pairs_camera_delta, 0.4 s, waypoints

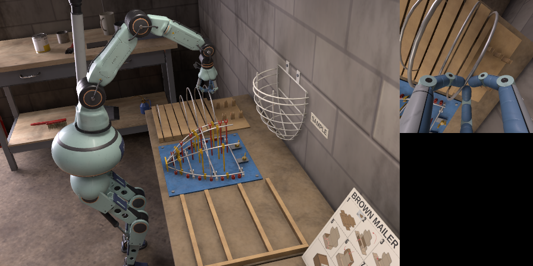R 46 -215 2050, 6 75 66, 98 -18 12, 8, tips 0 -12 133, 10 7 133, -10 6 133. Base. Camera 1871, -7 -85 -53

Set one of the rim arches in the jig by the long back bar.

position x=+0 y=+0 z=+0 grip=-8 thumb thumb_x=+0 thumb_y=+4 thumb_z=-3 index index_x=-9 index_y=-5 index_z=-4 middle middle_x=+9 middle_y=-5 middle_z=-4 | base forward=+0 left=+0 turn_left=+0.0
